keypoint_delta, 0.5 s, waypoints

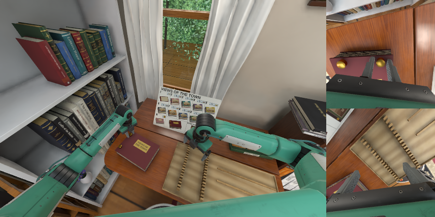R 169 589 292, -1 100 1, 62 1 -78, 110. L -208 707 457, 0 100 -1, 69 1 72, 31. Base. Head -6 45. Camera 774, 1 71 70, 100 -2 0

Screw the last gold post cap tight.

R500500500 L501501499448500512553500490 B500500500 E500501
